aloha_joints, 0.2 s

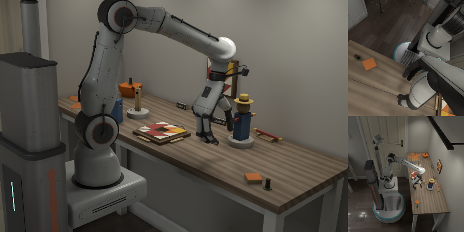R joints 16 6 109 -33 92 149, 485 -167 914, 40 -14 -91, -90 14 -42, 62, tips 21 25 176, 34 108 178, 9 108 178, -14 57 94, -30 56 84. Torso joints 403. Base. Camera -749 -1154 1499, 67 67 -32, 71 -70 3
[0.282, 0.103, 1.901, -0.569, 1.609, 2.609, 0.45, 0.021, 0.025, 0.176, 0.034, 0.108, 0.178, 0.009, 0.108, 0.178, -0.014, 0.057, 0.094, -0.030, 0.056, 0.084, 0.403, 0.000, 0.000, 0.000]

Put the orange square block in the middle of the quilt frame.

[0.424, 0.229, 1.765, -0.608, 1.747, 2.557, 0.45, 0.021, 0.025, 0.176, 0.034, 0.107, 0.178, 0.009, 0.107, 0.178, -0.014, 0.057, 0.093, -0.030, 0.056, 0.084, 0.403, 0.000, 0.000, 0.000]
